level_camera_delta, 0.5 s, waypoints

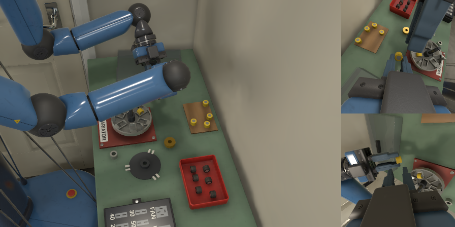R -20 767 763, -24 76 61, 30 65 -69, 25. L -16 806 807, 28 68 -68, -91 -4 -42, 19. Base. Camera 908, 3 76 64, 100 -3 0

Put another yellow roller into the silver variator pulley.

R500500510507503505500 L481489503490507491481 B500500500
